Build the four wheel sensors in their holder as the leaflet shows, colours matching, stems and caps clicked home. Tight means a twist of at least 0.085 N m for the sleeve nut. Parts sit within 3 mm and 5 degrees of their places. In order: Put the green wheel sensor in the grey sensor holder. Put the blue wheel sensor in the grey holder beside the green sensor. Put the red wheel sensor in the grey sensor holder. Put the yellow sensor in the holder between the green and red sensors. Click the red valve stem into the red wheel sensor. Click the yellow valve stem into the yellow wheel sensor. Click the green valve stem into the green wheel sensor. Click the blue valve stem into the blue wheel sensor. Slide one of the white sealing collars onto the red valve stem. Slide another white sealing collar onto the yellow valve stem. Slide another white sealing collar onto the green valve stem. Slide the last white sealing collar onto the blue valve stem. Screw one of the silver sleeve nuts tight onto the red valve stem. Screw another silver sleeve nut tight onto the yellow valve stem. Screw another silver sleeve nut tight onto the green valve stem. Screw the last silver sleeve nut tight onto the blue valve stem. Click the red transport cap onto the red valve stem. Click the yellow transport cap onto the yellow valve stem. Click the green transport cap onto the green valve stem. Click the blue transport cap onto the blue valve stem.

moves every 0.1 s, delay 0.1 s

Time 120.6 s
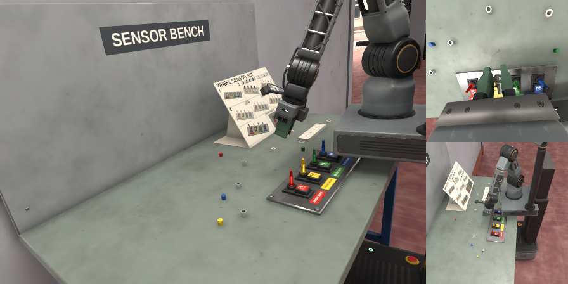C520 R543577453471593521559500581017e601459458

R494509449502503503500
R494510452501503503500
R496514465
R497517478500501501500
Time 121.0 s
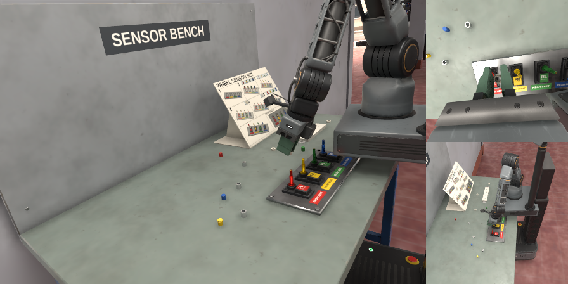C520 R540580430469592525564500577017e595465445

R498514490500501501500
R499509497
R500505500
hold
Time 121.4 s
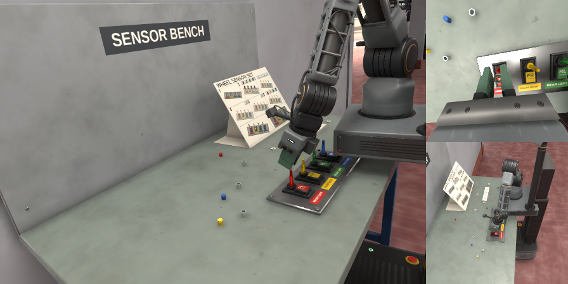C520 R539586424469591526565501576017e591470439

hold
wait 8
R500501500
R500504500
R500505500
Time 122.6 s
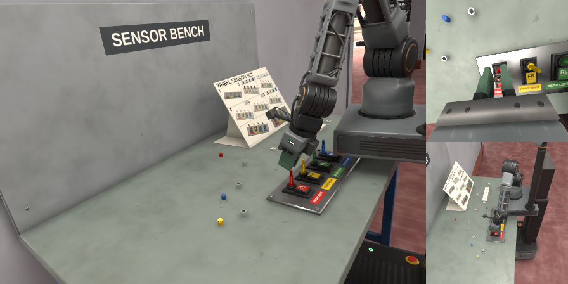C520 R539587424469591526565501576017e591470439

R500505500
R500505500
R500505500
R500505501
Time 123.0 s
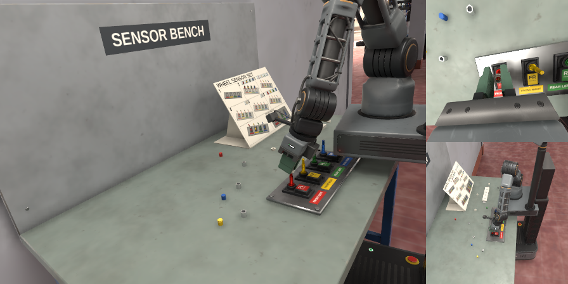C520 R539590424469591526565501576017e590472438

R500505501
R500505500
R500505500
R500506500
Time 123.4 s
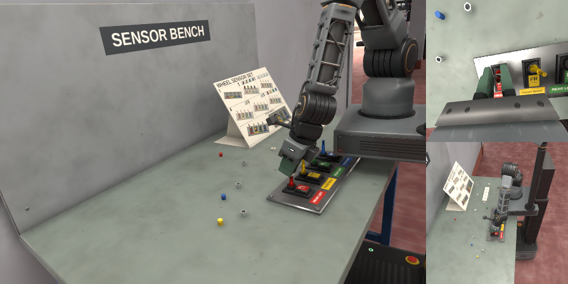C520 R539592424469591526565501576017e588473437

R500506500
R500505500
R500505500
R500505500
